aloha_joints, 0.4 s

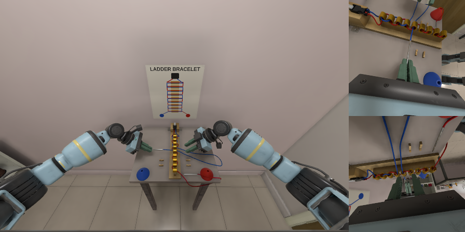R joints 61 32 -55 87 88 -66 121, 498 -70 98, 0 70 -71, -100 -7 -6, 26. L joints 62 38 -59 82 94 -63 -63, 512 138 64, 2 -68 -74, -100 -3 0, 3. Torso joints 487. Base. Head 0 40. Camera 138 0 620, 77 0 -64, 0 -100 0
[1.076, 0.661, -1.024, 1.429, 1.648, -1.101, -1.098, 0.03, 1.069, 0.553, -0.967, 1.521, 1.542, -1.150, 2.116, 0.24, 0.487, 0.000, 0.000, 0.000, 0.000, 0.699]

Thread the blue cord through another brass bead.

[1.084, 0.882, -0.990, 1.496, 1.669, -1.157, -1.115, 0.00, 1.043, 0.622, -0.943, 1.608, 1.561, -1.151, 2.052, 0.24, 0.488, 0.000, 0.000, 0.000, 0.000, 0.699]
